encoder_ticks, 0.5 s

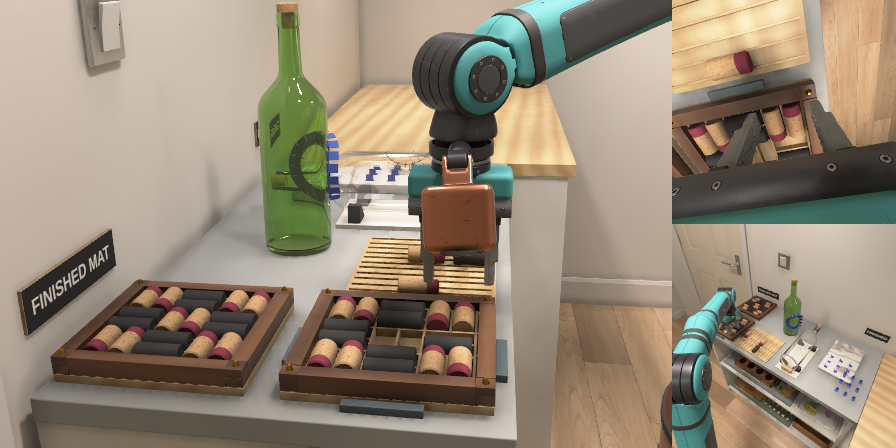R joints -51 17 89 0 74 -52, 542 588 68, 0 0 -100, -98 -21 0, 57. Camera 338 1398 405, 38 -87 -32, -92 -39 -3
1472,2239,3055,2050,2895,1462,57

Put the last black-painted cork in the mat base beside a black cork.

1592,2135,3197,2048,2858,1344,57
